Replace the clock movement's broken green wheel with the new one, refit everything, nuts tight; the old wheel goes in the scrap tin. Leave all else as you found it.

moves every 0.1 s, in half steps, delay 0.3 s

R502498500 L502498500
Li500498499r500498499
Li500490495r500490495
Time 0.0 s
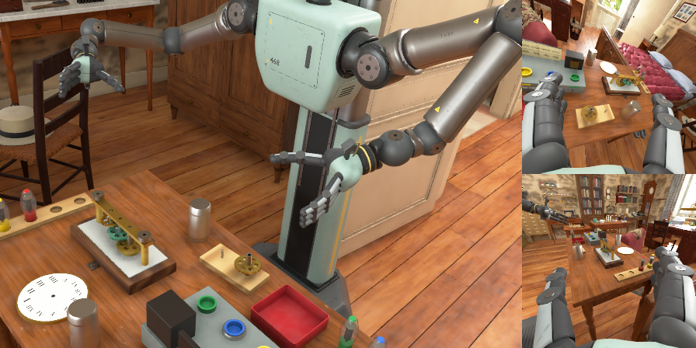C531 R398637574534507406407491466126t500425645i523574647m500574647r477574647e440636681 L529633464410529468459465584126t500576645i523426647m500426647r477426647e632548495

L502500502i500486493r500486493
Li500480489r500480489
Li500484491r500484491
Li500487491r500487491
Li500491492r500491492
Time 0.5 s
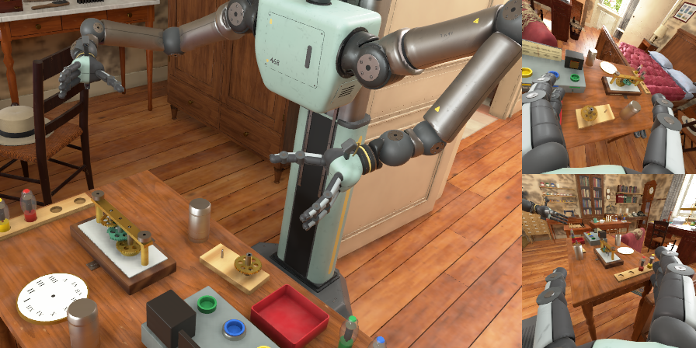C531 R398637573534507406406491466126t500425645i523574647m500574647r477574647e440636681 L529633464410529468459466584126t500576645i523416642m500426647r477416642e632548495

hold
hold
L502498500504498503500t500496500m500504500
L502498500510496503500t500493500m500508500
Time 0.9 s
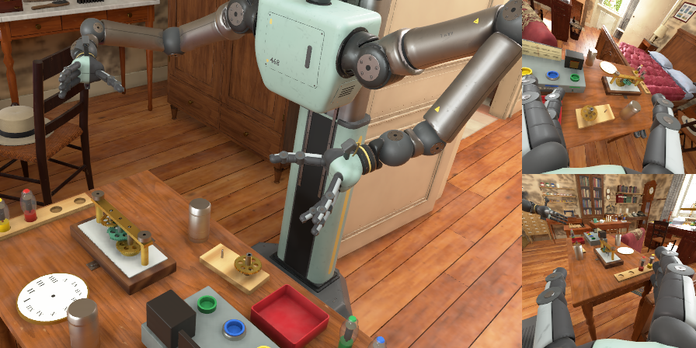C531 R398637573534507406406491466126t500425645i523574647m500574647r477574647e440636681 L529633464410529468459466584126t500576645i523400632m500426647r477400632e632548495

L502498502514496504500t500490500m500510500
L502498502515496506500t500489500m500510500
L502498502515496506500t500490500m500510500
L502500500513496506500t500492500m500511500
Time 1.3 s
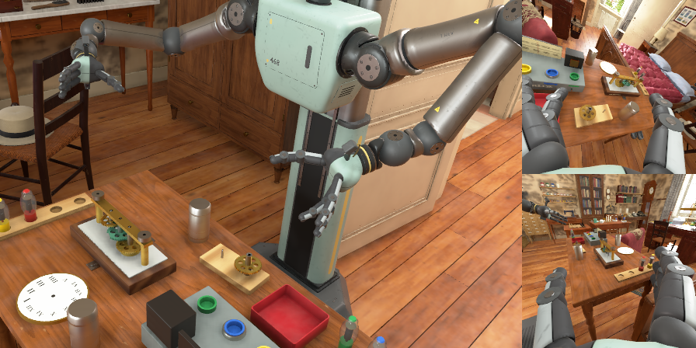C531 R398637573534507406406491466126t500425645i523574647m500574647r477574647e440636681 L529633464410529468458460581118t500569645i523398629m500434647r477398629e632548495

L502498500516494504500t500494500m500511500
L504498501516494504500t500494500m500511500
R502498502 L502498502513496506500t500494499m500511500
L502500502513496506500t500493499m500511500
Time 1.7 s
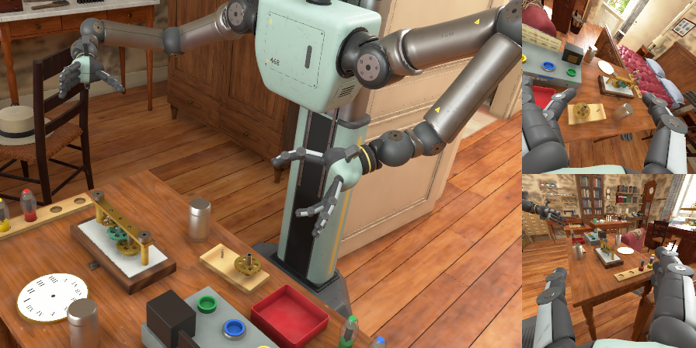C531 R398637573534507406406491466126t500425645i523574647m500574647r477574647e440636681 L529633464410529468457449574095t500559646i523398629m500446647r477398629e632548495

L502500500512496504500t500492499m500511500
Lt500492500m500512500
Lt500491500m500512500
Lt500491500m500511500
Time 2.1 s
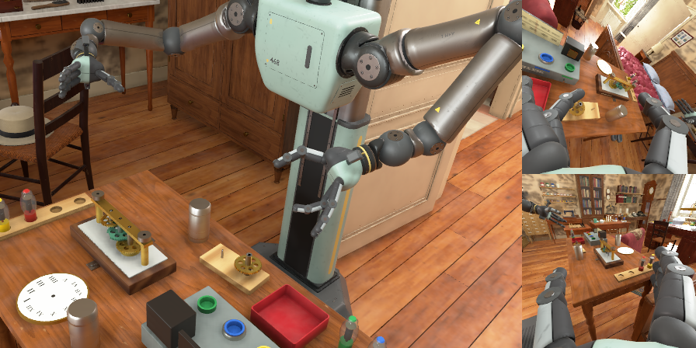C531 R398637574534507406406491466126t500425645i523574647m500574647r477574647e440636681 L529633464410529468457441568078t500553645i523398629m500457647r477398629e633548495

Lt500491500m500505500
Lt500491500m500504500
Lt500490500
L504496503t500489500
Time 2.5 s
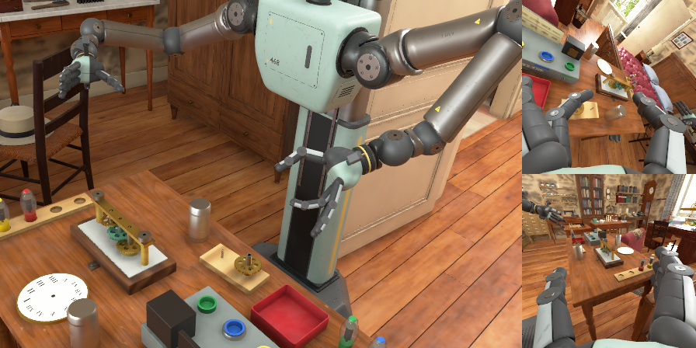C531 R398637574534507406406491466126t500425645i523574647m500574647r477574647e440636681 L529633464410530468456440567056t500544645i523398629m500470647r477398629e632548495

Lt500495499i500500501m500509498r500500501
Lt500482495i500502502m500529489r500502502
Lt500498500i500500501m500499500r500500501
Lt500498500m500497501
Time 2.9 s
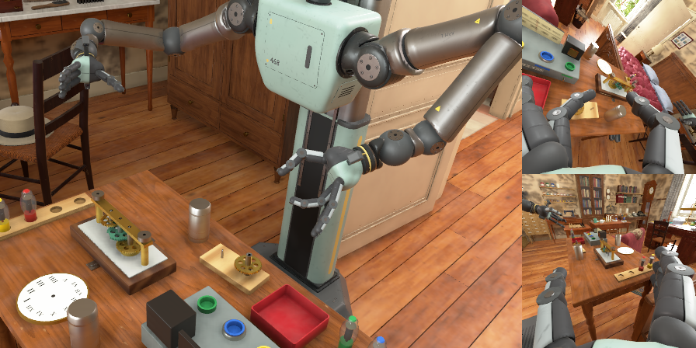C531 R398637573534507406406491466126t500425645i523574647m500574647r477574647e440636681 L529633464410530468456440567044t500534645i523398629m500472647r477398629e632548495

Lt500503502m500484505
R502490500e500492500 L504492501e496492497
R502476502e500478500 L504478501e496480497
R502464502e500464498 L502464500e498466498
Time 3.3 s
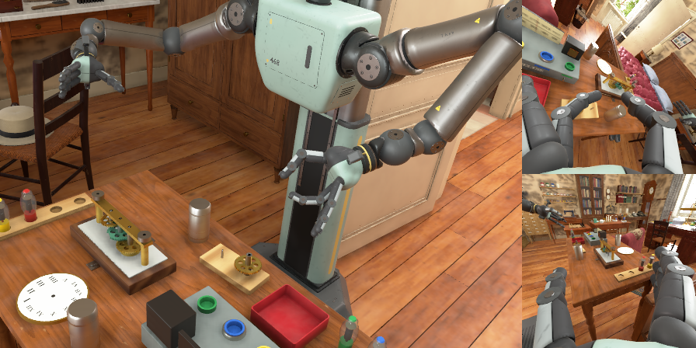C531 R398637573534507406406491466126t500425645i523574647m500574647r477574647e440636681 L529633464410530468456440567031t500528644i523397629m500480645r477397629e632548495

R504454503e498458498 L502452502e500456500
R504444501e498454500 L502446502e497448506
R502448500e498456500 L502450500e497452504
R502454500e498458498 L502454500e500456502
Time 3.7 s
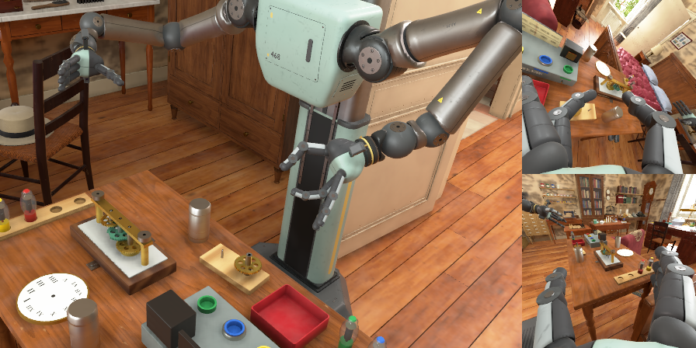C531 R398631574534507406406491466126t500425645i523574647m500574647r477574647e440631681 L529627464410529468456440567038t500529645i523397629m500474647r477397629e632543496

R502458500e498458498 L502456500e500460498
R502458502e500456500 L502458502e501462496
R502456502e500456500 L502456502e500460498
R502456500e498458500 L504456503e500460500
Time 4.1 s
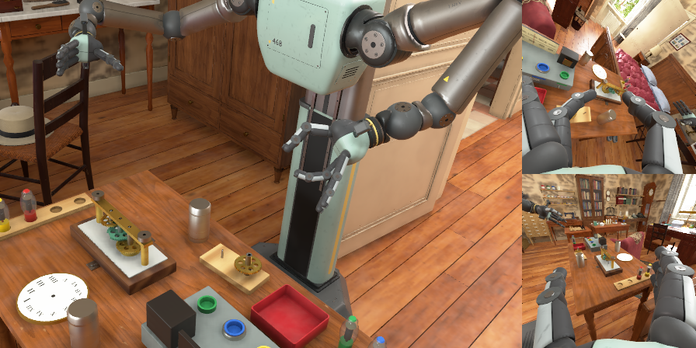C531 R398619573534507406406491466126t500425645i523574647m500574647r477574647e440620681 L529615464410530468456440567038t500529645i523397629m500473647r477397629e632530497

R502456500e498460498 L504458501e500460498
R504458503e500458498 L502460500e499462496
R502460502e500458500 L502460500e501464496
R502464500e500458500 L502464500e501468494
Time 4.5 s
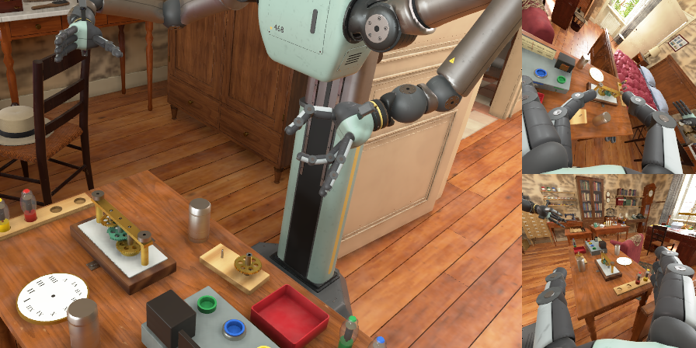C531 R398610573534507406406491466126t500425645i523574647m500574647r477574647e440610681 L529606464410529468456440567038t500529645i523397629m500473647r477397629e632520497

R502474500e500466498 L502476502e502480490
hold
L502496500
hold
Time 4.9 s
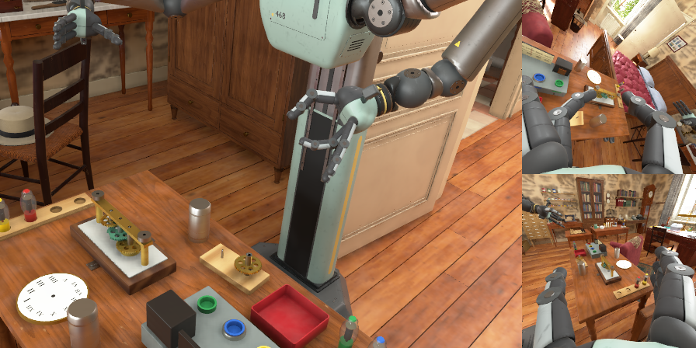C531 R398603574534507406406491466126t500425645i523574647m500574647r477574647e440602681 L529599464410530468456440567038t500529645i523397629m500473647r477397629e632514495

hold
hold
B501499500
B505491500
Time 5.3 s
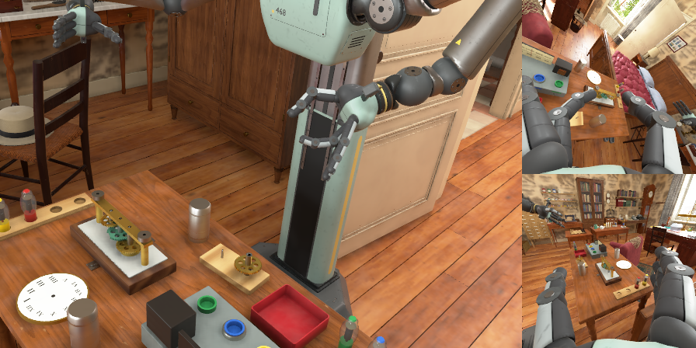C531 R398603573534507406406491466126t500425645i523574647m500574647r477574647e440601681 L529599464410530468456440567038t500529645i523397629m500473647r477397629e632513495

B513479500
B521466500
B526457500
B527454500
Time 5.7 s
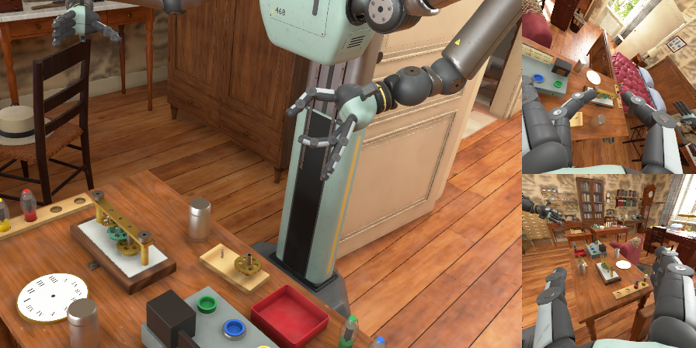C531 R397602574534507406407491466126t500425645i523574647m500574647r477574647e438601681 L528599464410529468457440567038t500529645i523397629m500473647r477397629e631513496

L497498504 B526456499
B523463499
B515475500
B506490501
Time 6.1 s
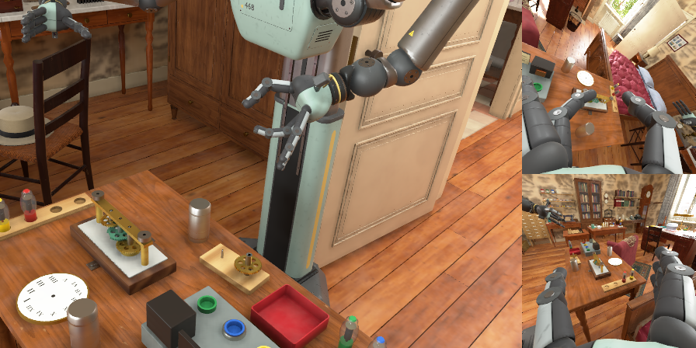C531 R373604580534507406406492466126t500425645i523574647m500574647r477574647e419601686 L504598470410530468456440567038t500529645i523397629m500473647r477397629e612513500

hold
R514492498
hold
hold
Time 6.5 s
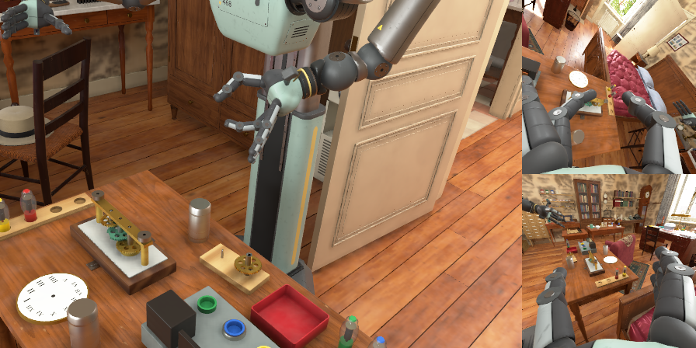C531 R363603582534507406407492466126t500425645i523574647m500574647r477574647e406602690 L494598473410530468456440567038t500529645i523397629m500473647r477397629e598513504

hold
hold
hold
hold
